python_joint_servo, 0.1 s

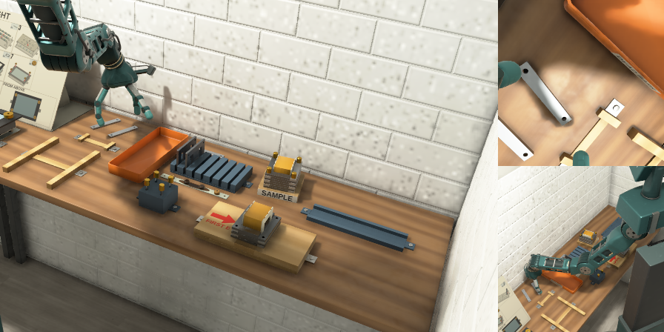R joints -52 27 58 -22 -57 -165, 420 329 67, 5 -28 -96, -78 -61 14, 148, tips 0 -67 152, 99 57 134, -62 36 152. Torso joints 811. Base. Camera -199 -975 794, 55 66 -52, 80 -59 9
arm.servo_j([-0.905, 0.472, 1.005, -0.380, -0.990, -2.874])
arm.gripper.move(0.148)
arm.move_thumb(0.000, -0.067, 0.152)
arm.move_index(0.099, 0.057, 0.134)
arm.move_middle(-0.062, 0.036, 0.152)
torso.move(0.811)
base.move(0.000, 0.000, 0.000)

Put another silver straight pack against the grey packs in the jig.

arm.servo_j([-0.908, 0.478, 0.984, -0.379, -0.972, -2.866])
arm.move_thumb(0.000, -0.068, 0.152)
arm.move_middle(-0.063, 0.036, 0.153)
